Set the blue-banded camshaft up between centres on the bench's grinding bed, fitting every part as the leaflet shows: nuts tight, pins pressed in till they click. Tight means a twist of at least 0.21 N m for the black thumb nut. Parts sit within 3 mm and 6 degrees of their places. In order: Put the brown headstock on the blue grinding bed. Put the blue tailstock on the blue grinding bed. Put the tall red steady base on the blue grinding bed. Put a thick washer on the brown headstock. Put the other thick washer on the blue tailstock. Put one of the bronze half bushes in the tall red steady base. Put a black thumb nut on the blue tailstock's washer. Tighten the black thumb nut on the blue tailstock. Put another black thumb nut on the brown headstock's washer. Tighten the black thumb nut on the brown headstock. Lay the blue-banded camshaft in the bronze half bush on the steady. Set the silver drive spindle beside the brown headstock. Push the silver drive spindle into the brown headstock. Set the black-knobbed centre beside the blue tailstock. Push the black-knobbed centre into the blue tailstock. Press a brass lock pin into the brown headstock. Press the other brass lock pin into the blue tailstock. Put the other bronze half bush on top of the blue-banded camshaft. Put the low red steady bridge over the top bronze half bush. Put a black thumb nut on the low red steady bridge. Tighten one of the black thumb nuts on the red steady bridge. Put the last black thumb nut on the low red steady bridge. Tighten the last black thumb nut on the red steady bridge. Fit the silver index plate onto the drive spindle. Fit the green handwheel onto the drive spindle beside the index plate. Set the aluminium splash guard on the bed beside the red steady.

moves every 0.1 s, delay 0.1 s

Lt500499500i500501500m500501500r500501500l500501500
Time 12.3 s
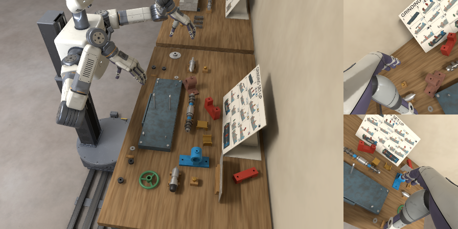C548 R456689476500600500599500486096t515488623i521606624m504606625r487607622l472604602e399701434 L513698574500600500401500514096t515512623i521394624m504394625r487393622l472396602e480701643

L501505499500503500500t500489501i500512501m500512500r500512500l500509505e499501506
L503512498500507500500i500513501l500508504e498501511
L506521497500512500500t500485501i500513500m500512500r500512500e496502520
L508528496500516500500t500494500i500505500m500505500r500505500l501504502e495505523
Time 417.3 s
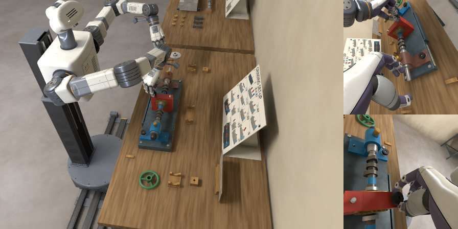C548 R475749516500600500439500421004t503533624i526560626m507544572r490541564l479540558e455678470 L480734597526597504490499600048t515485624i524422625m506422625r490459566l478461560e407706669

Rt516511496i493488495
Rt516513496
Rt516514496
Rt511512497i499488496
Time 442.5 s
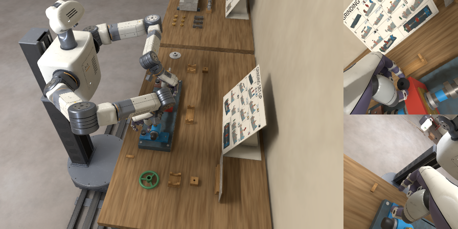C548 R466740447500600500401500515022t515521624i515572625m506544574r490540566l479539560e423679410 L497747513500600500401500514010t510472624i519437626m506456569r490458562l479459556e474699601

Lt500480496i502519494
Lt502480496i500519494
Lt504480496i498519494
Lt497497500i502503500
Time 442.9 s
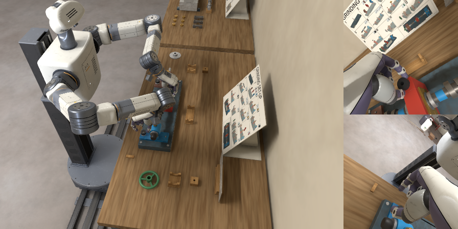C548 R466740447500600500401500515022t515521624i515572625m506544574r490540566l479539560e423679410 L497747513500600500401500514005t503468624i527440626m506456569r490458562l479459556e474699601

Lt496500500i504500499
Lt496501500i504498499
Lt500503500i501497499
Lt506506500i495493500
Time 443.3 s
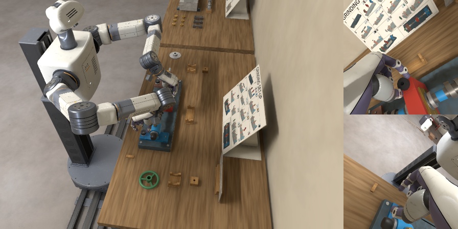C548 R466740447500600500401500515022t515521624i515572625m506544574r490540566l479539560e423679410 L497747513500600500401500514005t498468624i531441625m506456569r490458562l479459556e474699601

Lt512508500i488492500
Lt514507500i486494500
Lt511502500i490500500
Lt506493499i496508499
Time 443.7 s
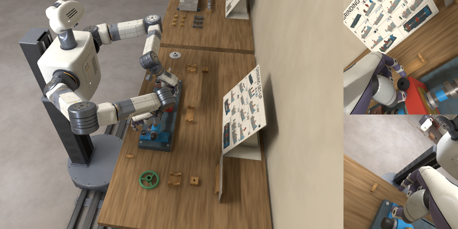C548 R466740447500600500401500515022t515521624i515572625m506544574r490540566l479539560e423679410 L497747513500600500401500514017t511476624i518432625m506456569r490458562l479459556e474699601

Lt503484497i500516497
Lt502482495i502518495
Lt498483496
Lt498483495i503517494
